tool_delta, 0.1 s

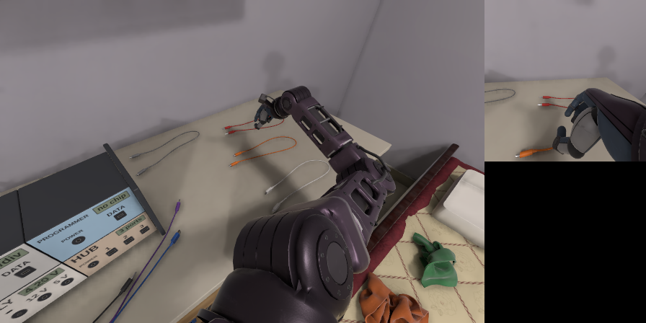R 45 397 590, -51 86 1, 2 0 100, 10, tips 15 23 91, 15 56 92, 5 36 62, -8 34 56, -18 34 49. Base. Head -65 44. Camera 1319, 0 70 71, 100 0 0

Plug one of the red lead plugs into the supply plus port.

R488500521500500500499t500500500i500500500m500500500r500500500l500500500 B500500500
